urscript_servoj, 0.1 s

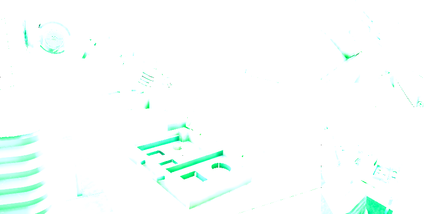R joints 11 62 71 63 -50 -32, 446 -677 64, 4 -30 -95, 99 14 0, 48, tips 15 3 124, 15 90 125, 6 43 74, -10 40 66, -21 40 60. Torso joints 376. Base. Camera -974 -267 495, 92 -24 -31, -25 -97 2
servoj([0.1908, 1.0796, 1.2363, 1.0934, -0.8709, -0.5520])
rq_move(126)
set_thumb([0.015, 0.003, 0.124])
set_index([0.015, 0.090, 0.125])
set_middle([0.006, 0.043, 0.074])
set_ring([-0.010, 0.040, 0.066])
set_little([-0.021, 0.040, 0.060])
set_torso([0.376])
set_base([0.000, 0.000, 0.0000])

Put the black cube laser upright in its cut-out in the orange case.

servoj([0.2243, 1.0418, 1.1899, 1.0611, -0.8709, -0.5835])
rq_move(127)
set_thumb([0.015, 0.004, 0.124])
set_index([0.015, 0.091, 0.125])
set_middle([0.006, 0.044, 0.073])
set_little([-0.021, 0.040, 0.059])
set_base([0.000, 0.000, 0.0002])
